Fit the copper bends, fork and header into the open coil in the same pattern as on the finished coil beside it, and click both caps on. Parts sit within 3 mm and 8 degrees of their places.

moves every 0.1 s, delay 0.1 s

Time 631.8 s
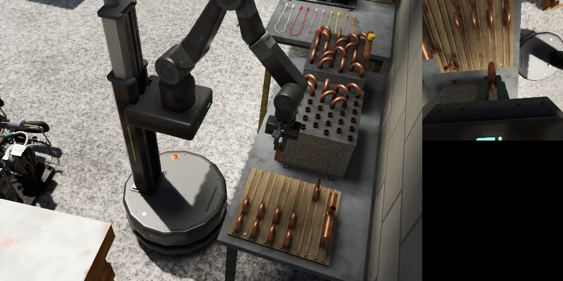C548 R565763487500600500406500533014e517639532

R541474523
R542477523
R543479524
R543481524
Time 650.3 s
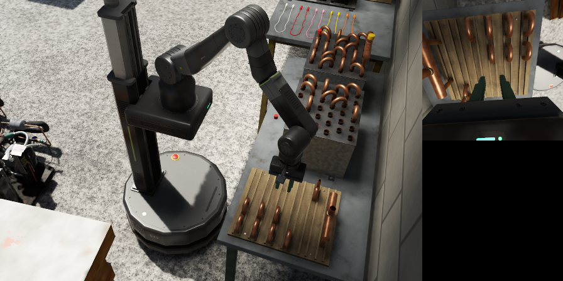C548 R561785449500600501406500533030e526661502

R495523490
R498516498
R499510501
R500504501
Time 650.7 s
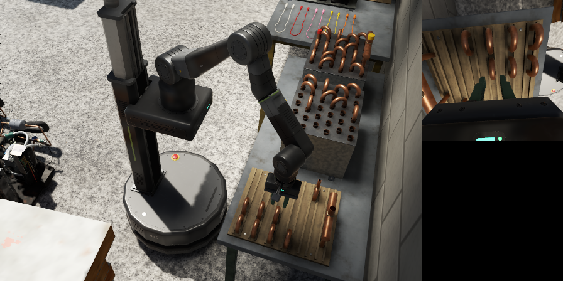C548 R559794444500600500406500533030e528666498

R500500501
hold
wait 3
R500499502
hold
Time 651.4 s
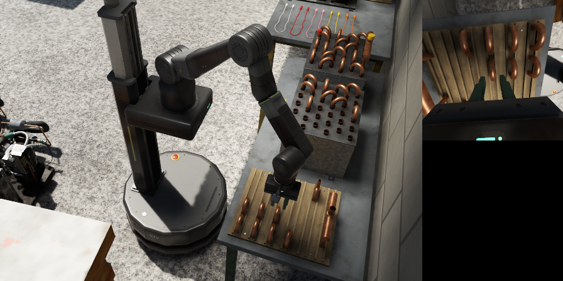C548 R559795444500600500406500533030e528667498

R500499502
hold
hold
hold
R499508501
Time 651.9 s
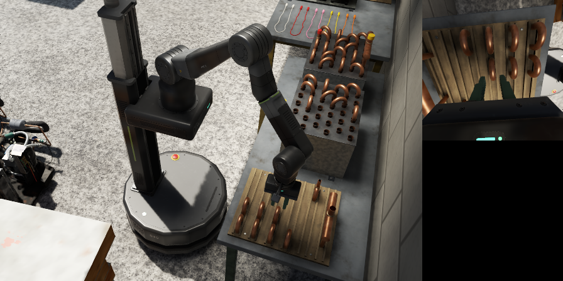C548 R559795444500600500406500533030e528667498

R499517501
R500524501
R500526501
R500520501
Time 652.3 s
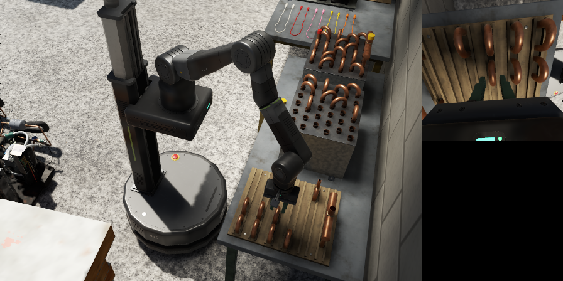C548 R559805444500600500406500533030e532673495

R500511501
R499504501
hold
hold
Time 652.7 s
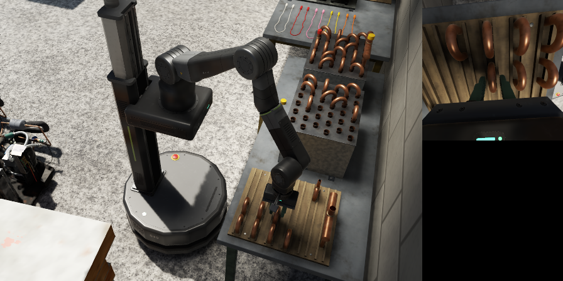C548 R559808444500600500406500533030e532675494

R500499501500500500470
hold
hold
hold
hold
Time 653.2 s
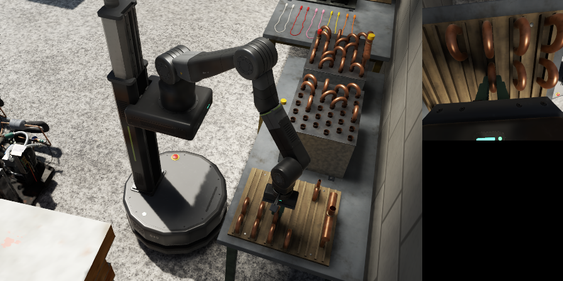C548 R559808444500600500406500533014e533676494

hold
R500493501
R500486501
R500475503
R502466506
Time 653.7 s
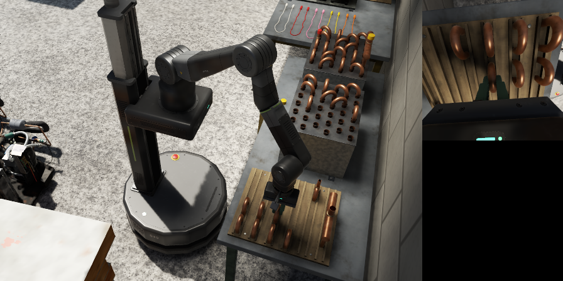C548 R559804444500600500406500533014e532674495

R506458512500496500500
R510454519500492500500
R514455526500489500500
R517458531500486500500
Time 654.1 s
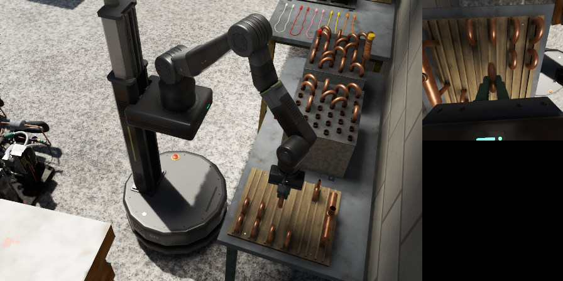C548 R564783452500600500403500523014e527658506

R520461534500484500500
R520464536500484500500
R521468538500484500500
R522470539501484500500
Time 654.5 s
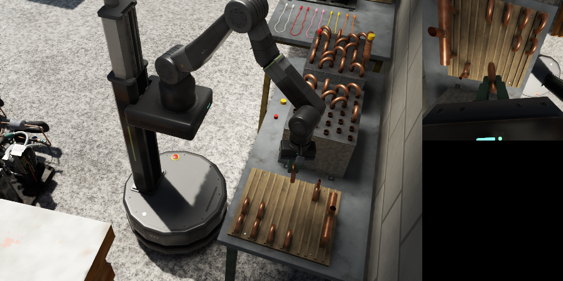C548 R572769466500600499400500502014e526650516

R523472541501484500500
R524473542500484500500
R524476543500484500500
R525477543500485500500
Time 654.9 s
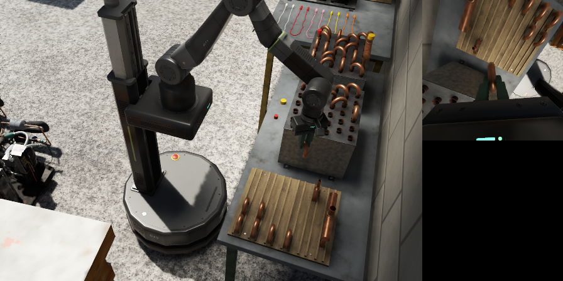C548 R583756486500600500403500474014e524643532

R525479543501485500500
R525481544501484500500
R526484544500484500500
R526486545500484500500
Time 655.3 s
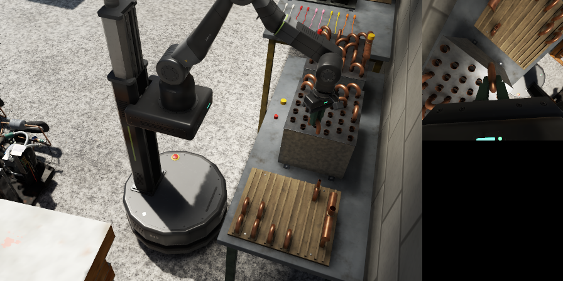C548 R593749503500600500411500454014e525641540

R526489546501484499500
R526494546501486499500
R525501543500492500500
R522509539500497500500
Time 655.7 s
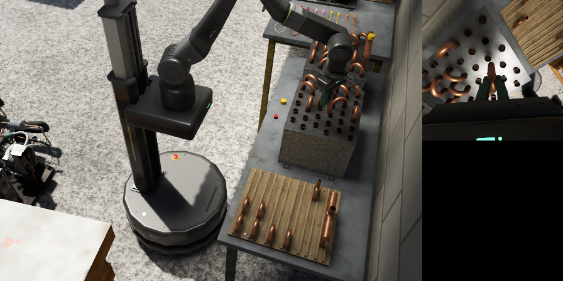C548 R606746526500600500423500436014e529642552

R515516526
R507518513
R501515504
R499510500
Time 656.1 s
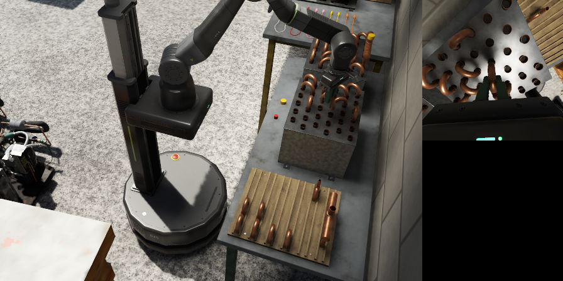C548 R611753533500600500424500435014e534646555

R499505499
R499501500
hold
hold
hold
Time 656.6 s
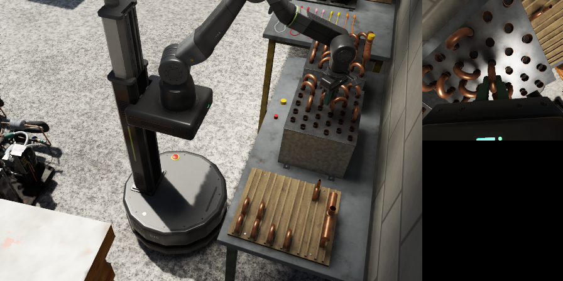C548 R611755533500600500424500435014e535647555

hold
R498499499
R498499498
hold
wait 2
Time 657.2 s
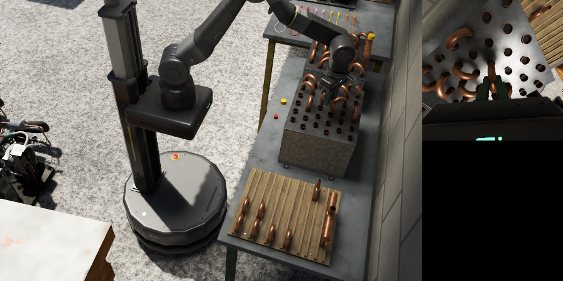C548 R611755533500600500424500435014e535647555

R499504500
R499508500
R499510500
R499510500
R499509500
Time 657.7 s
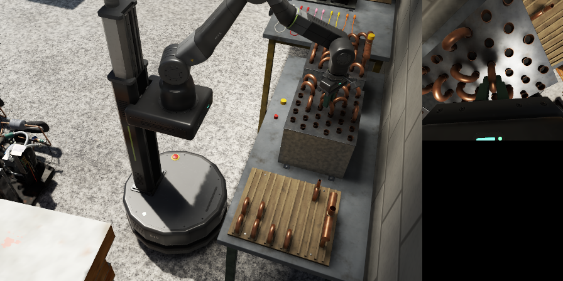C548 R611758533500600500424500435014e536648555

R499508500
R499504500
hold
hold
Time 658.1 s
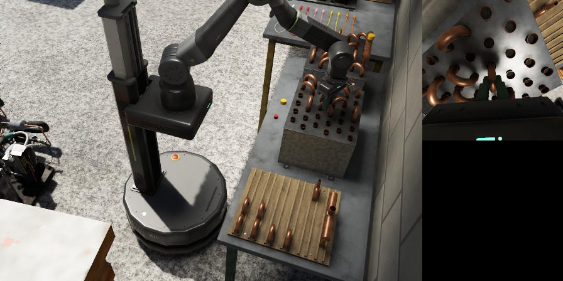C548 R611761533500600500424500435014e538649555

R499501500500500500516
hold
hold
hold
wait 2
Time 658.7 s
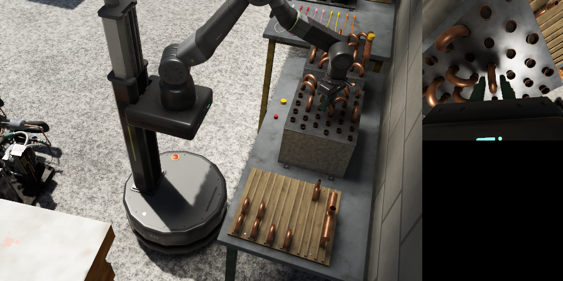C548 R611761533500600500424500435030e538649554

hold
hold
hold
R499494500
R499487500
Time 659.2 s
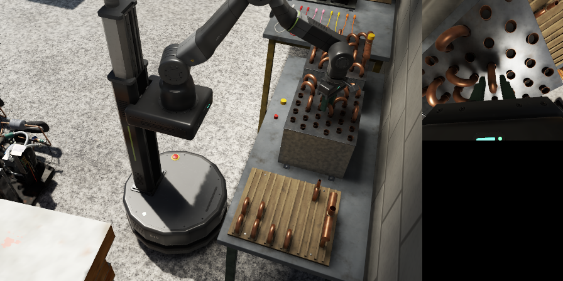C548 R611761533500600500424500435030e538649555

R498480499
R496478497
R490481488
R482488478500501500500
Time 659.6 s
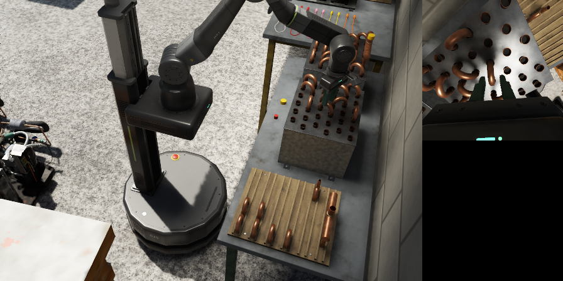C548 R610753532500600500424500435030e534646555

R474496468500507500500
R469503461500513500500
R467508459500516500500
R466510460500517500500
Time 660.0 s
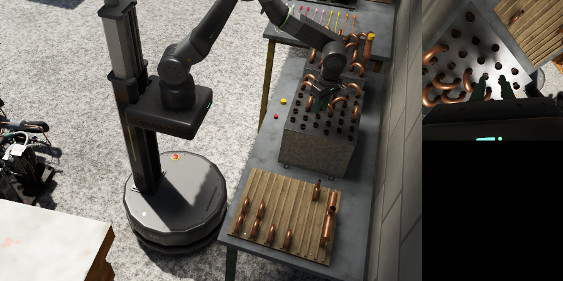C548 R598752517500600500416500446030e528642548

R466512460500517500500
R467513460500517500500
R468515461499517500500
R468516461499516500500
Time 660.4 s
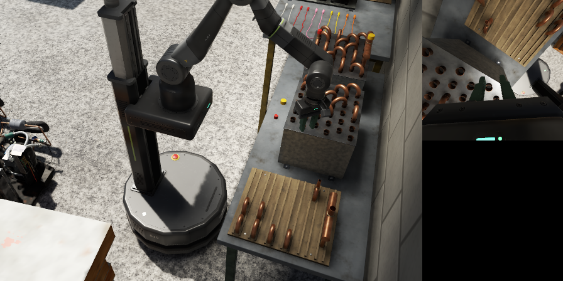C548 R584758499500600501405501470030e524641539

R468516461500516500500
R469517461500516500500
R469519462499517501500
R468520463499517501500
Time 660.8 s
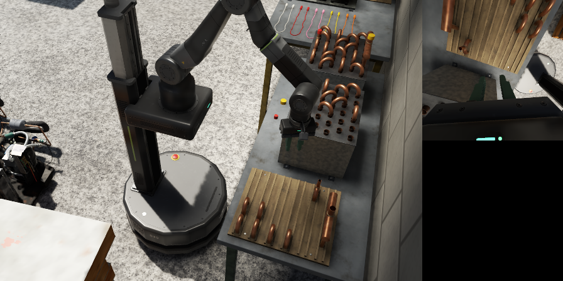C548 R569767479500600500400500498030e522644526

R469520463500516500500
R470521463500516500500
R470523463499517500500
R471525465499516500500
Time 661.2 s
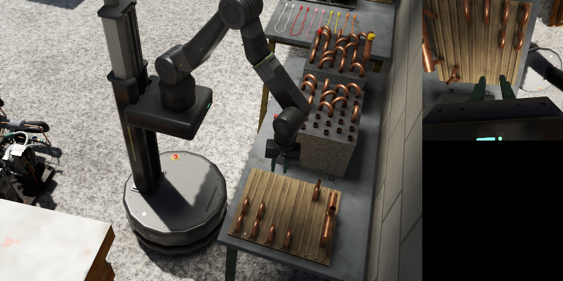C548 R556777462500600500403500524030e521649513

R473527468500510500500
R476528471500505500500
R483527481
R491523491
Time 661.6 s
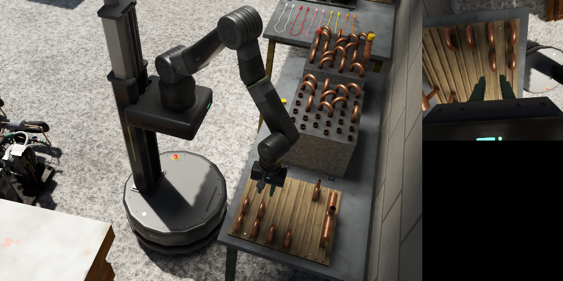C548 R546790450500600501406500534030e521658500

R497516498
R499510500499500500500
R499505501
hold
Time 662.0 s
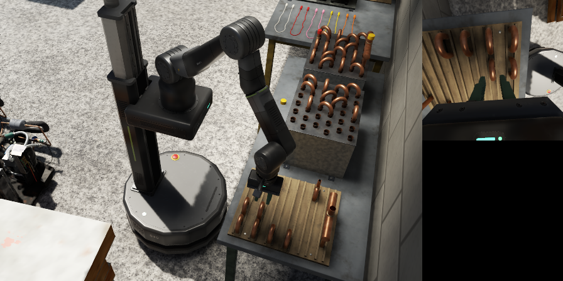C548 R545795449500600500406500534030e522661498

hold
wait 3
R501499502
hold
R500499502
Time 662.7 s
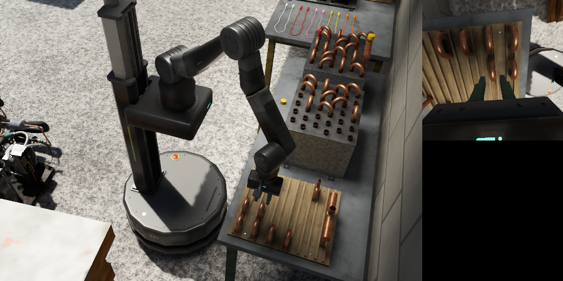C548 R546795449500600500406500534030e523661498

hold
hold
R500507501
R499517501
R499524501
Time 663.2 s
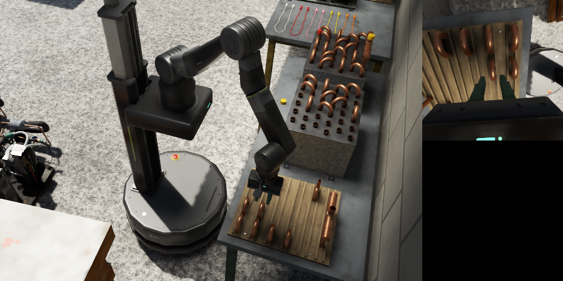C548 R546798449500600500406500534030e524664497

R499526501
R500520501
R500512501
hold
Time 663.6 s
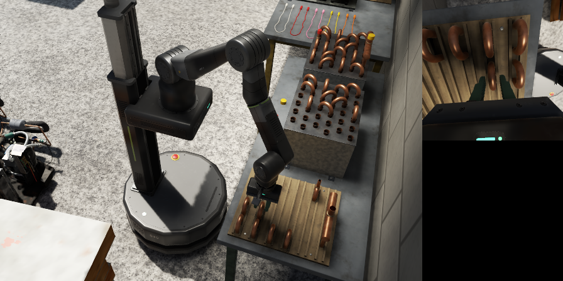C548 R546807449500600500406500534030e527670493

R499500501
R499499501500500500470
hold
hold
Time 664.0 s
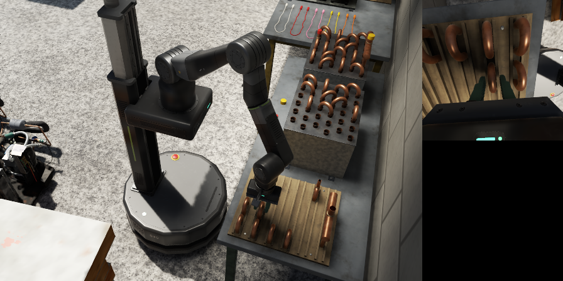C548 R546808449500600500406500534030e527670493

hold
hold
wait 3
R500493501
R500486501
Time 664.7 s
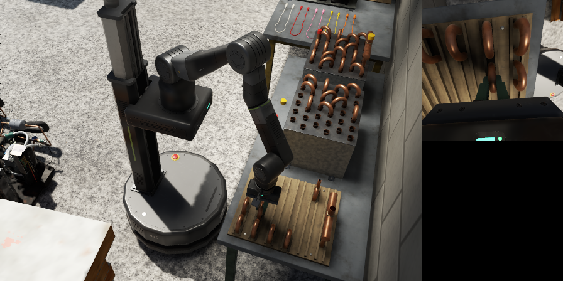C548 R546807449500600500406500534014e527669493

R501477503
R503469505
R509460509
R515455514
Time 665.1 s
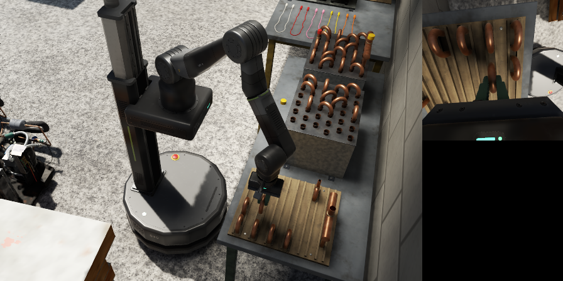C548 R548794451500600500406500534014e523660500

R520456520
R523460524
R527464527
R529466528
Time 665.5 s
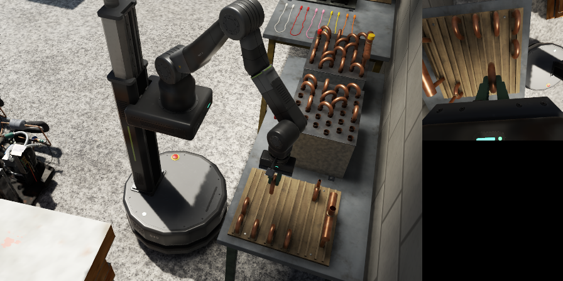C548 R558777461500600500406500534014e522650513

R530468529
R531470530
R533473531
R533475532
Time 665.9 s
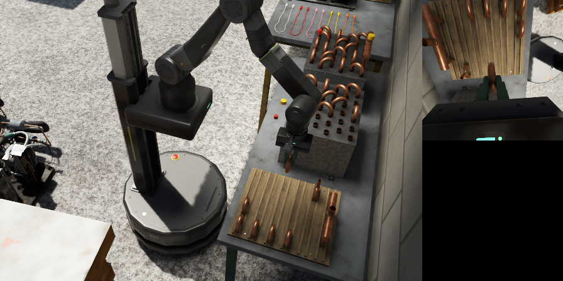C548 R572764474500600500406500534014e522645524

R533476533
R534478533
R535480533
R535481534
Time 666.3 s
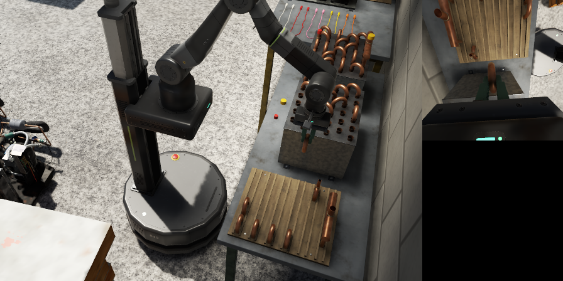C548 R587754489500600500406500534014e525643534

R535482534
R535484534
R536487534
R537489535
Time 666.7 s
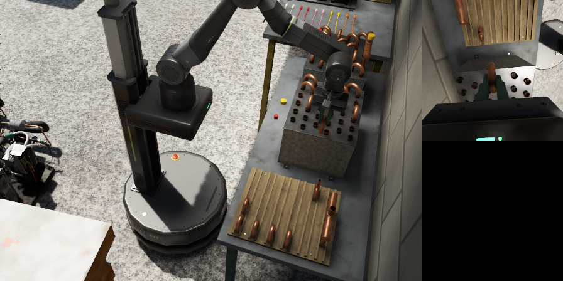C548 R601748502500600500406500534014e529644540

R537492536
R536496535
R534504533
R530510529
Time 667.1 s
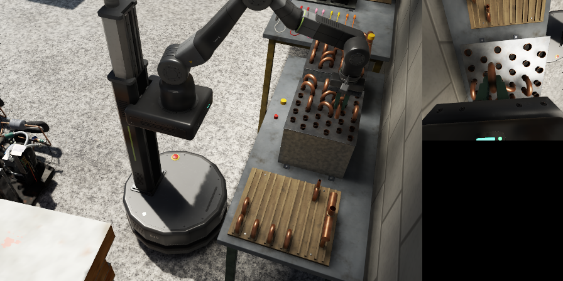C548 R619746519500600500406500534014e539651548

R520515519
R509517509
R502515503
R499510500
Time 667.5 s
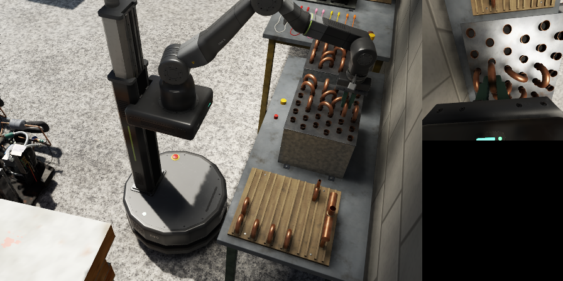C548 R625753525500600500406500534014e545656551

R499504499
hold
R499499500
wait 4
R498499499
hold
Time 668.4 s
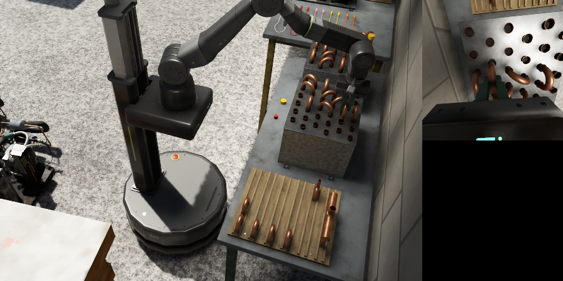C548 R625755525500600500406500534014e545656550

hold
hold
R499504500
R498508500
R498510500
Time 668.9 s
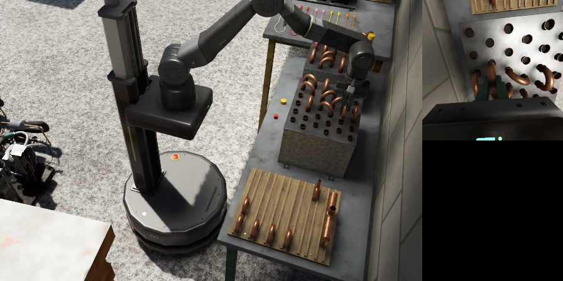C548 R625756525500600500406500534014e545657550

R499509500
R499509500
R499508500
R499505499
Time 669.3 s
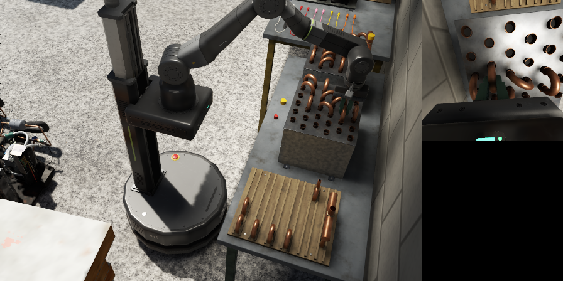C548 R625760525500600500406500534014e547658550

hold
hold
R499501500500500500516
hold
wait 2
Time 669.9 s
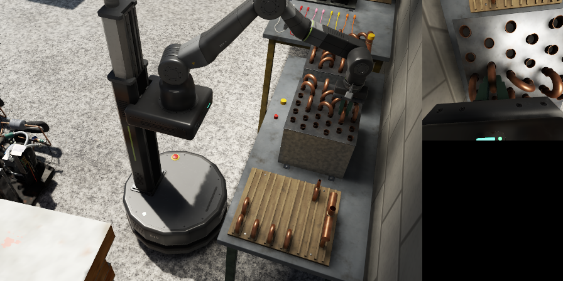C548 R625761525500600500406500534014e547659550

hold
hold
hold
hold
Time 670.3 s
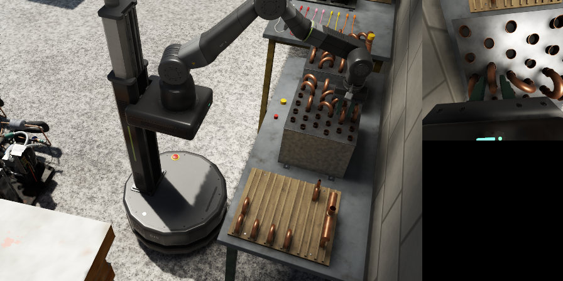C548 R625761525500600500406500534030e547659550

hold
R499493500
R499487499
R498480499
R496478498
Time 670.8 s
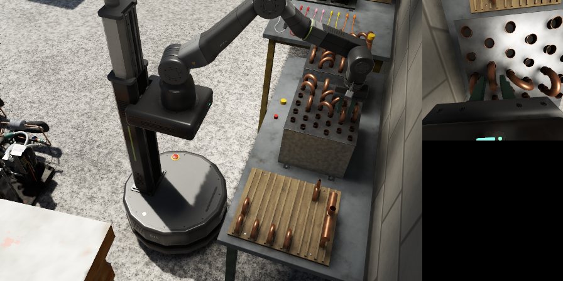C548 R625758524500600500406500534030e545657550

R487481492
R477487484
R467495476
R460501470
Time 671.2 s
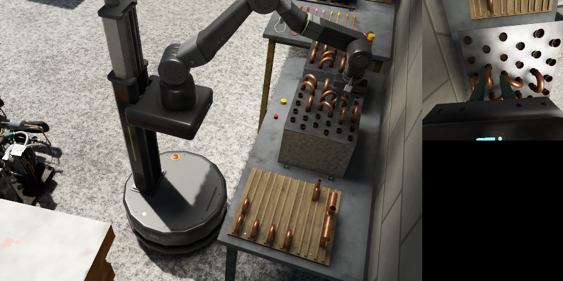C548 R618751519500600500406500534030e538650547

R458506469
R458508469
R458510469
R458511470
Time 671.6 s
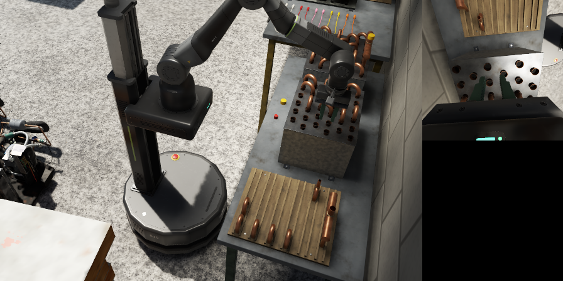C548 R600754506500600501406500534030e530644541

R459512470
R459514470
R459515470
R459515471
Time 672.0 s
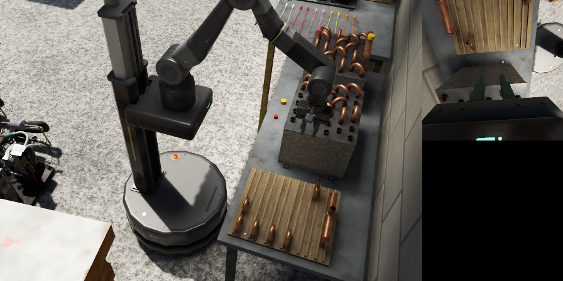C548 R582760492500600501406500534030e524642533

R459515471
R459516471
R459517471
R460518472
